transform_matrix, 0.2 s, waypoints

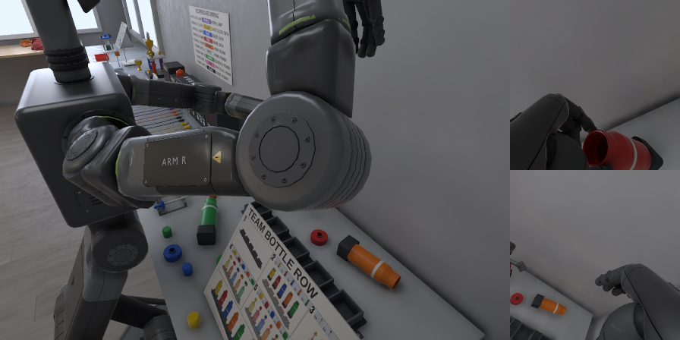R 367 -293 631, 0 0 -100, 100 0 0, 96, tips 15 -12 123, 21 106 124, 4 106 125, -13 107 122, -28 104 102. L 572 -38 205, 0 0 -100, -98 -18 0, 24, tips 15 -19 125, 15 -70 125, 6 -45 63, -10 -43 56, -22 -42 51. Base. Camera 33 -664 732, 39 73 -56, 88 -48 -1
right matrix: -0.001 1.000 0.000 0.367 1.000 0.001 0.004 -0.293 0.004 0.000 -1.000 0.631; gripper: 0.096; thumb: 0.015 -0.012 0.123; index: 0.021 0.106 0.124; middle: 0.004 0.106 0.125; ring: -0.013 0.107 0.122; little: -0.028 0.104 0.102
left matrix: 0.177 -0.984 0.000 0.572 -0.984 -0.177 0.001 -0.038 -0.001 -0.001 -1.000 0.205; gripper: 0.024; thumb: 0.015 -0.019 0.125; index: 0.015 -0.070 0.125; middle: 0.006 -0.045 0.063; ring: -0.010 -0.043 0.056; little: -0.022 -0.042 0.051
base: 0.000 0.000 0.000

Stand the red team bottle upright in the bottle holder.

left matrix: 0.068 -0.998 -0.008 0.527 -0.998 -0.068 0.002 -0.048 -0.002 0.008 -1.000 0.224; gripper: 0.009; thumb: 0.016 -0.042 0.119; index: 0.018 -0.047 0.118; little: -0.021 -0.041 0.051
